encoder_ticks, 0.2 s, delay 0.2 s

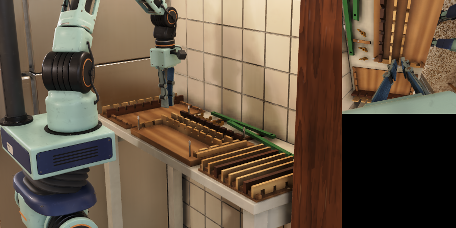R joints -44 29 -21 107 13 47 83, 450 214 98, 1 -1 -100, -92 -40 0, 16. Torso joints 424. Base. Camera -465 -1295 590, 50 81 -29, 85 -53 -3
1547,2376,1811,3262,2194,2579,2995,16,424,0,0,2048

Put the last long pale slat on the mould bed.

1530,2428,1874,3159,2172,2620,2905,16,424,0,0,2048
